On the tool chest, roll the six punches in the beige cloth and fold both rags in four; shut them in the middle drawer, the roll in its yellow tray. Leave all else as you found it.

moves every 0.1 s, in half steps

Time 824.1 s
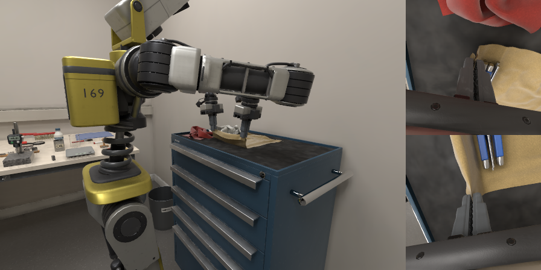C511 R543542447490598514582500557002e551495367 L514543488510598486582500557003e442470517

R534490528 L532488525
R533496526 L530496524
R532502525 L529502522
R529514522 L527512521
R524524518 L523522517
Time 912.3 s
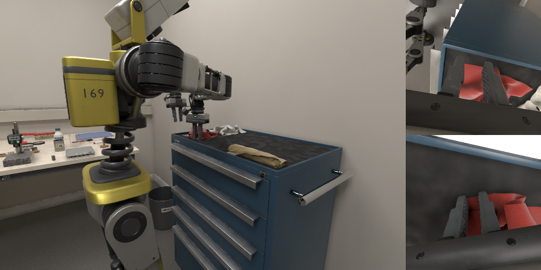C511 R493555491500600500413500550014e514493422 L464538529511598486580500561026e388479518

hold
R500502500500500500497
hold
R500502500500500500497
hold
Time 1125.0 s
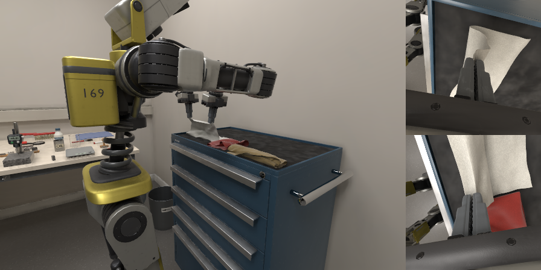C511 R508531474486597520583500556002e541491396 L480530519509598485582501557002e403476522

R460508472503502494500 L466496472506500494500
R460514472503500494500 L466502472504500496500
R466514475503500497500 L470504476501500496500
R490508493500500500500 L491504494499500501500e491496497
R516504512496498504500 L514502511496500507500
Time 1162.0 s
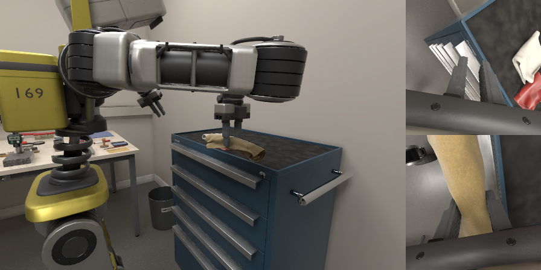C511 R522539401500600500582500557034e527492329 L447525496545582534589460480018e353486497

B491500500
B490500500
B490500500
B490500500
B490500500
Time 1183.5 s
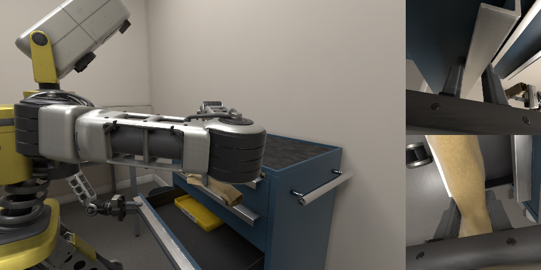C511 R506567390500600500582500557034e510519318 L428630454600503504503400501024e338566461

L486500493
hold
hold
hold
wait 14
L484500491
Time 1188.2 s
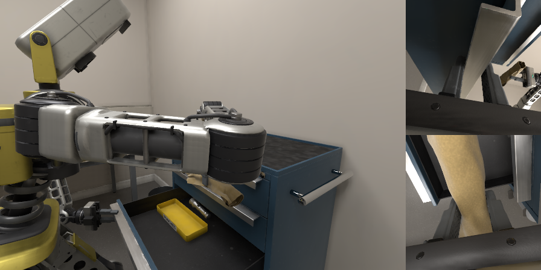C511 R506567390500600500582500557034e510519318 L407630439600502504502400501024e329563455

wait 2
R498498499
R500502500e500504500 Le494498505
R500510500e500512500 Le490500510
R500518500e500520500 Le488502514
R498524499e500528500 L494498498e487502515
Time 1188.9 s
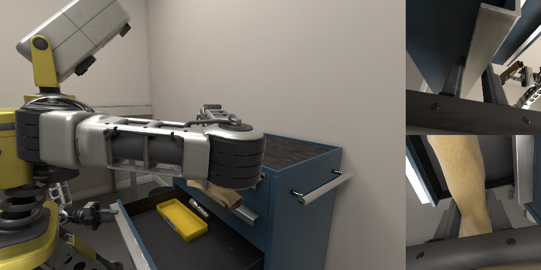C511 R506570390500600500582500557034e510522318 L407630439600502504502400500024e328563457

R498528499e500532500 Le486504517
R500532500e500536500 Le486506520
R500534500e500538500 Le488506521
R500536500e500538500 Le489506519
R498536499e500536500 Le489506519
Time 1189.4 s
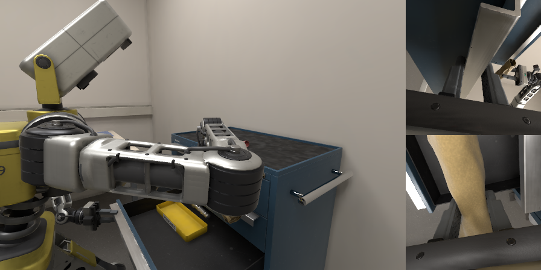C511 R506580390500600500582500557034e510532318 L407630439600503504503400500024e325566461

R498534499e500536500 Le491508520
R500528500e500534500 L496500499e495506518
R500522500e500528500 Le497504515
R500518500e500520500 Le496502512
R500514500e500518500
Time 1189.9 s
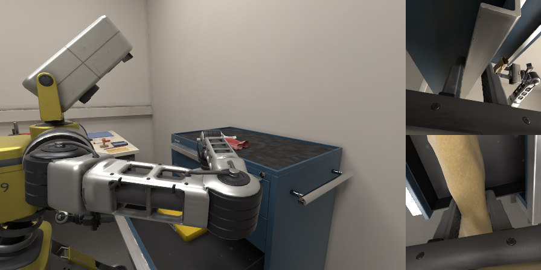C511 R506588390500600500582500557034e510541318 L407630439600503504503400501024e324568465

Re500510500
hold
hold
R498498499
hold
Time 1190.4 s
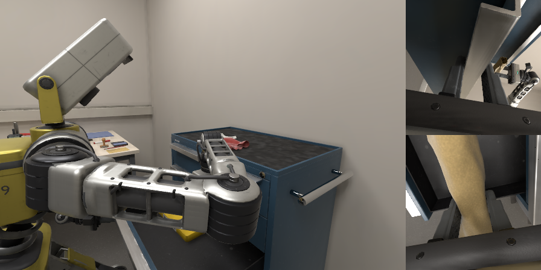C511 R506589390500600500582500557034e510542318 L407630439600503504503400501024e324569465

hold
hold
hold
hold
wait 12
R487508515501500498500
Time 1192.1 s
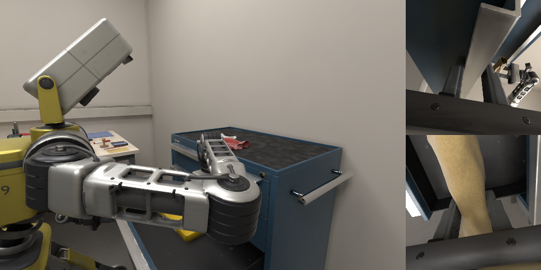C511 R506589390500600500582500557034e510542318 L407630439600503504503400501024e324569465

R473518532503500495500
R467524541503498495500
R468522539503498495500
R468524539503500495500
R468524539503500495500
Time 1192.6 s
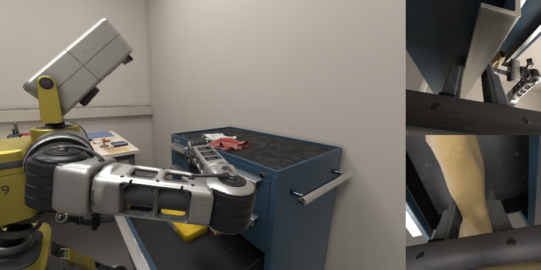C511 R497597401505600503581494558034e511546328 L407630439600503504503400501024e324569465

R469522542505500496500
R468520546505500496500
R469520549505498496500
R470520550
R469520549504500498500
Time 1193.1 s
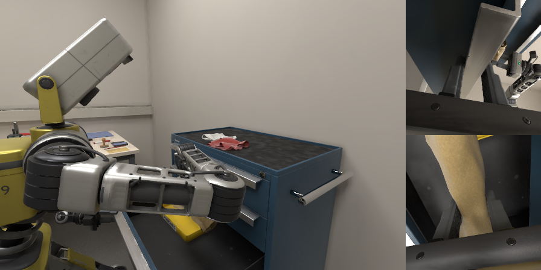C511 R489604414508599507581490558034e509550340 L407630439600503504503400501024e324569465

R469520549505500496500
R469520549505500496500
R469520549504500498500
R469520549506500499500
R469520549507498497500
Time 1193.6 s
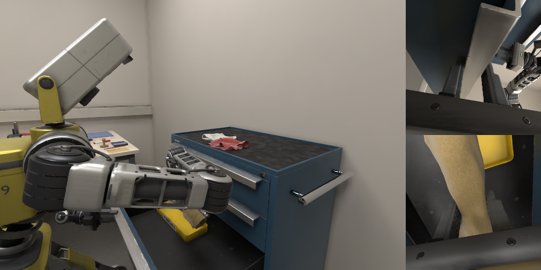C511 R481610427510599511581486558034e505554354 L407630439600503504503400501024e324569465

R470520547505498496500
R469520549505500496500
R469520549505500496500
R467520548504500498500
R469520549504500498500
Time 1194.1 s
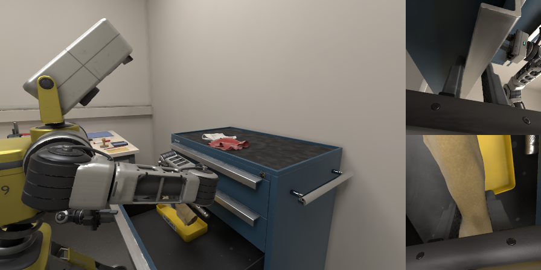C511 R472617440513598514580481557034e498558366 L407630439600503504503400501024e324569465

R471520546505498496500
R480522540
R490522532504500498500
R497522529
R497522529504498498500
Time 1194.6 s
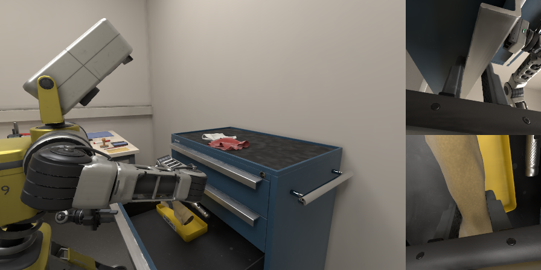C511 R469624450515597517579478557034e491561375 L407630439600503504503400501024e324569465

R497524529502498497500
R497524529
R495524528502500497500
R496522527
R497522529504498498500
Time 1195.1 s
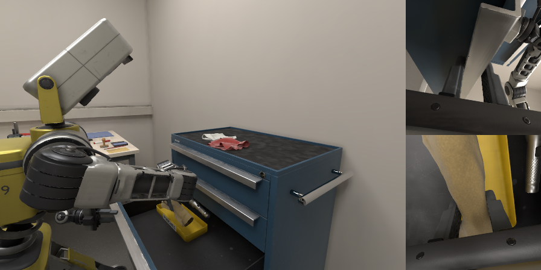C511 R468631458517597519578475557034e484564381 L407630439600503504503400501024e324569465

R498520528
R496512517
hold
hold
R501496498
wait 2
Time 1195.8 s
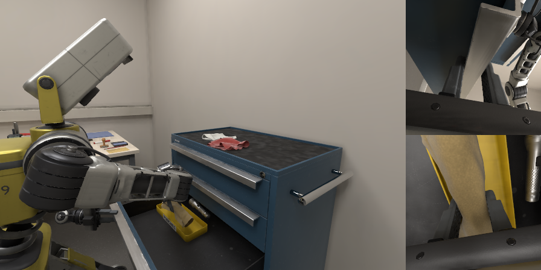C511 R468634461517597520578474558034e480565383 L407630439600503504503400501024e324569465

R500496500
hold
R502502501498500499500
R505516503
R508526506496500499500
R510528507496500499500
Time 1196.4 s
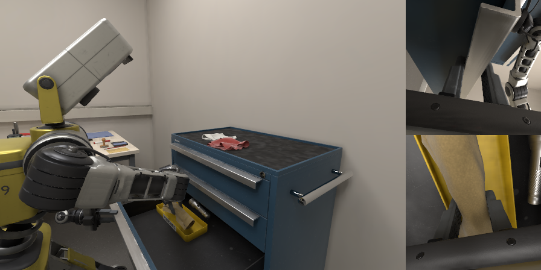C511 R469639462517597517578476558034e477566385 L407630439600503504503400501024e324569465

R507526507497500501500
R508526506497500501500
R508522506497500501500
R503516502
R502512501
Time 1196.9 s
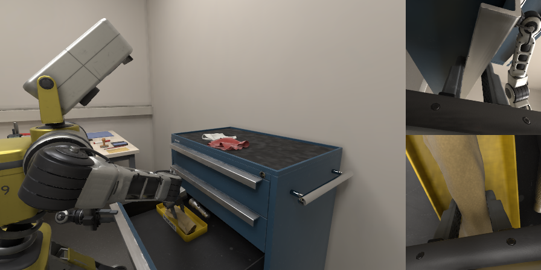C511 R471646463516597515578478559034e471569387 L407630439600503504503400501024e324569465

R502510501
R502510501
R502512501
R502508501
hold
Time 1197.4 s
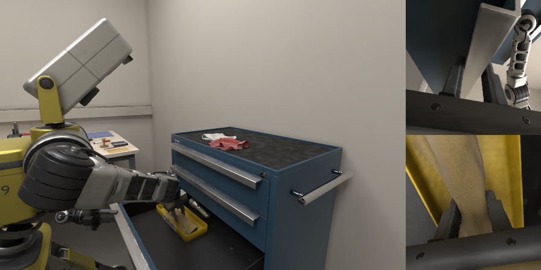C511 R471649464517597515578478559034e469570388 L407630439600503504503400501024e324569465

hold
R499498502
R500502500
R498502499
R500502500
hold
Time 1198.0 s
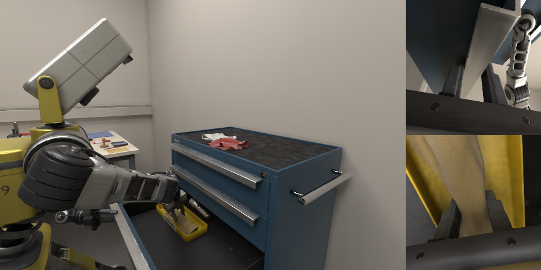C511 R471650464517597515578478559034e468571388 L407630439600503504503400501024e324569465

hold
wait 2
R500500500
R500502500
R500502500
hold
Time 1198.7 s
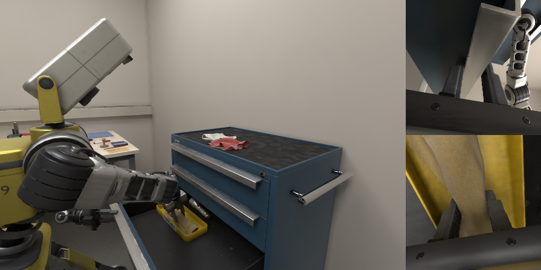C511 R471650464517597515578478559034e467571388 L407630439600503504503400501024e324569465

hold
hold
R500504500500500500510
R500504500500500500506
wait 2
R498496499
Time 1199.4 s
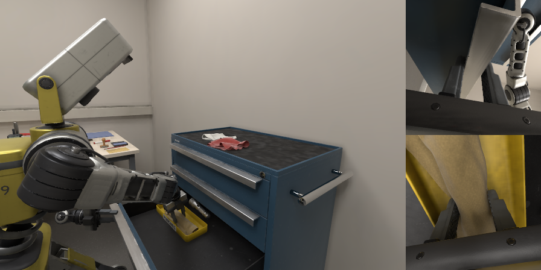C511 R471651464517597515578478559040e467571388 L407630439600503504503400501024e324569465

hold
hold
hold
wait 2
R502502501500500500516
hold
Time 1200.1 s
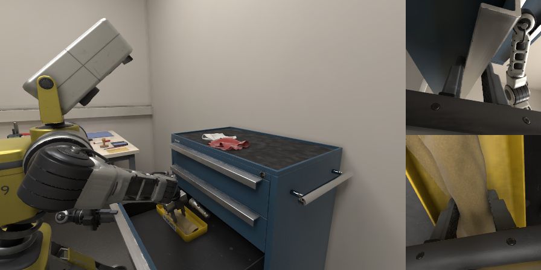C511 R471650464517597515578478559049e467571388 L407630439600503504503400501024e324569465

hold
hold
hold
R498500499
hold
hold
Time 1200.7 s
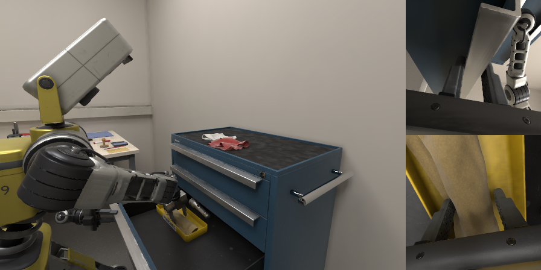C511 R471650464517597515578478559056e467571388 L407630439600503504503400501024e324569465

hold
R500492500
R499488497
R498486496
R497486498
R498484499
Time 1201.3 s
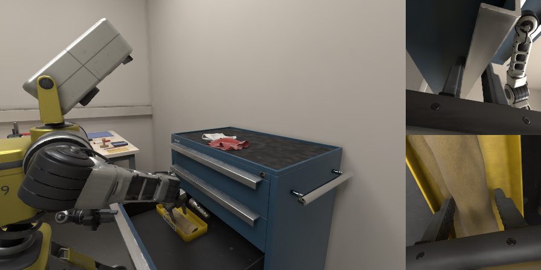C511 R471648463517597515578478559056e470570387 L407630439600503504502400501024e324569465

R497482498
R495470494
R492456494
R493448493
R491448492
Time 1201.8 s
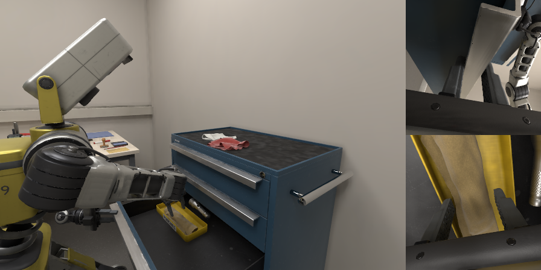C511 R469638462517597515578477559056e476566386 L407630439600502504502400501024e324569465

R491448492
R490452493
R495470494
hold
hold
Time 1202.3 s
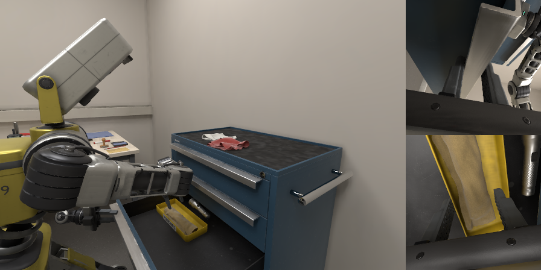C511 R468629460517597515578477559056e481562384 L407630439600502504502400501024e324569465

hold
R501474481500496500500
R501446460500494500500
R505434450497492501500
R502436451497492501500 L497500501
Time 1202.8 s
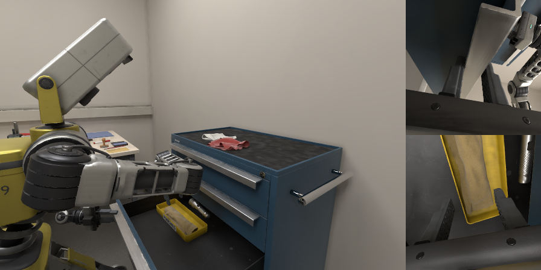C511 R468618452516598515575478563056e488558379 L407630439600502504502400501024e324569465

R502436451499492502500 L502500504
R507440447499492502500 L507500507
R520456436497492501500 L512500511
R532474422496490499500 L515500513
R539482415494488498500 L517500514
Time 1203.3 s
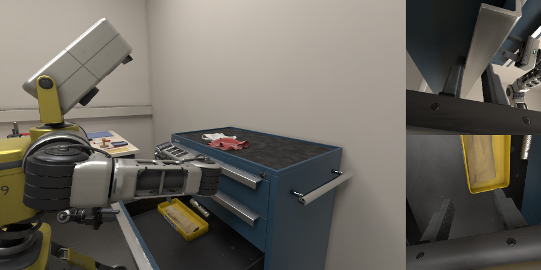C511 R473606435514598515569479569056e500552366 L408630440600502504502400501024e324569466

R539482415496486499500 L517500514
R539482415496486499500 L515500513
R539484415496488499500 L515500513
R539484415494488498500 L515500513
R541482416495488497500 L517500514
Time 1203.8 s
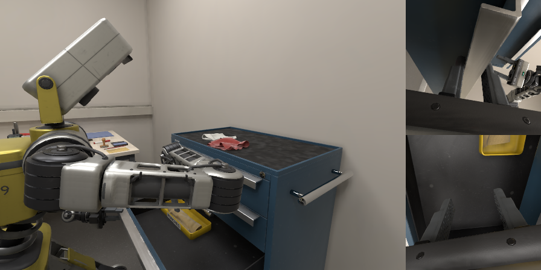C511 R483601412514598514560481578056e509548343 L412630442600502504502400501024e325569466

R539482418497488498500 L517500514
R538482417496488499500 L515500513
R539484415496488499500 L515500513
R539484415496488499500 L515500513
R538482417496488499500 L517500514
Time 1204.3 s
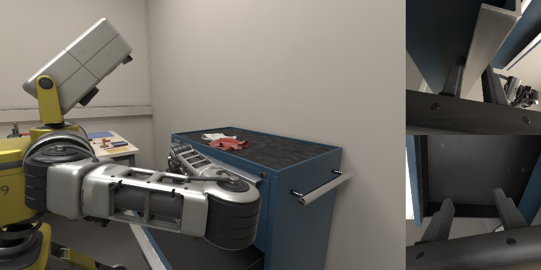C511 R493596389514598513550482585056e510543317 L415630444600502504502400501024e326570467

R538482417496488499500 L515500513
R539482418497486498500 L510500510
R539482418497486498500
R538482417494488498500
R534484422494490498500
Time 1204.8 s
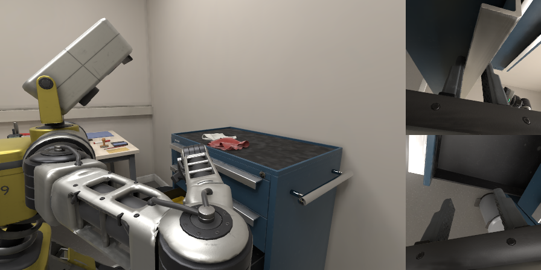C511 R504591366514598511539484591056e500539290 L416630445600502504502400501024e326570467

R521490451
R509498484500498500500
hold
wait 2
R500500500
L504500505501500503528
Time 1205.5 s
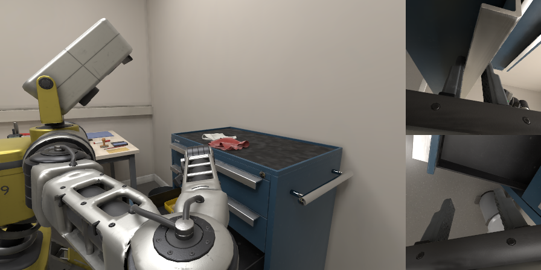C511 R506590362514598511538485591056e496538284 L416630445600502504502400501024e326570467

hold
hold
L500502500
hold
hold
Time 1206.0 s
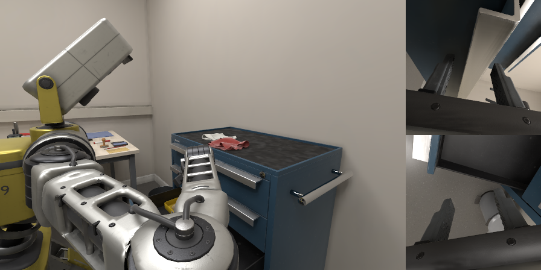C511 R506590362514598511538485591056e496538284 L417630446600503504503400500052e326570468

L490500500
L476500500
L466500501
L463498501
L463498501
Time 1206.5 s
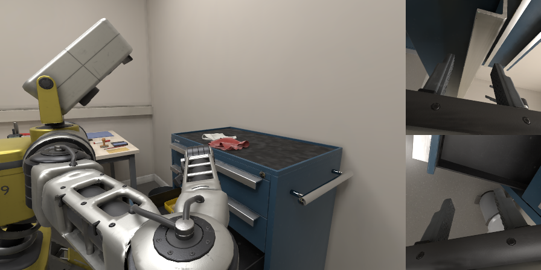C511 R506590362514598511538485591056e496538284 L409630446600503504503400500052e325567468

L463500501
L463500501
L464498502
L473498501
L487500501
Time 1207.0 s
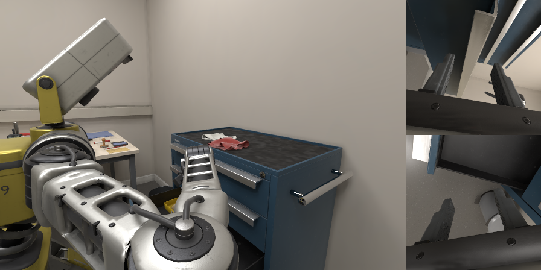C511 R506590362514598511538485591056e496538284 L400629446600503504503400501052e324563469

hold
L500500500
hold
hold
hold
L501500498
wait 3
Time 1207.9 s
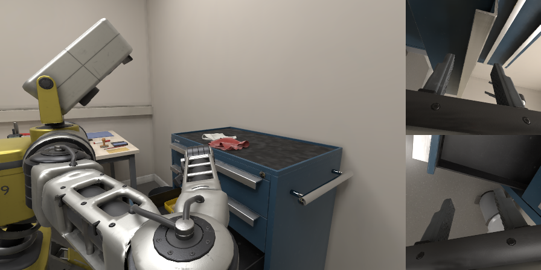C511 R506590362514598511538485591056e496538284 L400629446600503504503400500052e324563469

R500496500 L500496500
R500488500e502486501 L500488500e502488501
R500476500e502472501 L500476500e500476500
R500464500e502464501 L500464500e500464500
R500454500e502458501 L500454500e501456503
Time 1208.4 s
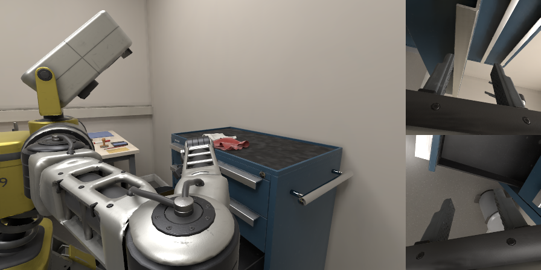C511 R505584362514598511538485591056e496533284 L400623446600503504503400500052e324558470

R500450500e502456501 L500450500e501452506
R500454500e502460501 L500456500e501456503
R500460500e502460501 L500460500e500460500
R500462500e502460501 L500460500e500460500
R500462500e502462501 L500462500e499462497
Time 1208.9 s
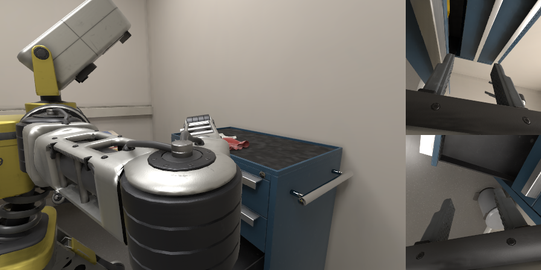C511 R506572362514598511538485591056e496522284 L400611446600503504503400501052e324546470

R500458500e502458501 L500458500e500458500
R500458500e502458501 L500458500e500458500
R500460500e502460501 L500460500e500460500
R500462500e500460500 L500462500e500462500
R500462500e500462500 L500464500e501464498
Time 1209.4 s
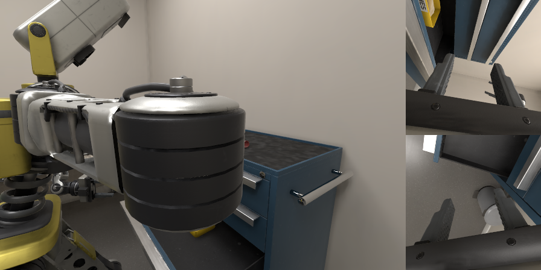C511 R506561362514598511538485591056e496511284 L400600446600503504503400501052e324535470

R500458500e500460500 L500460500e500460500
R500462500e502460501 L500460500e498460499
R500466500e500462500 L500464500e499464497
R500472500e500462500 L500472500e500470493
R500484500e500476500 L500484500
